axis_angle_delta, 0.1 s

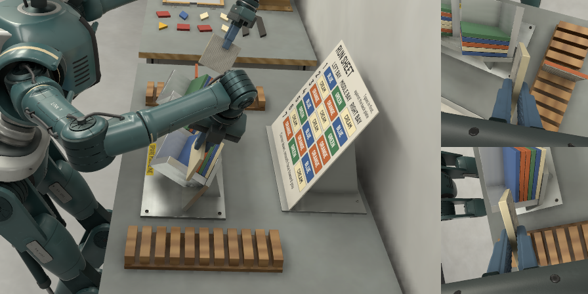R 426 -290 248, -28 40 -87, 95 0 -30, 9. L 502 304 231, -42 -33 -85, -19 94 -27, 9. Base. Camera 376 -1442 982, 6 84 -54, 100 -3 7

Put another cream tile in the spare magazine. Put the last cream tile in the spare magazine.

right position: 0.1 2.2 1.2; rotation: 0.74 0.60 -0.30 6.7; gripper: 0.0
left position: -2.4 -1.6 1.3; rotation: 0.24 0.57 0.79 22.2; gripper: 0.0
base: 0.0 0.0 0.0
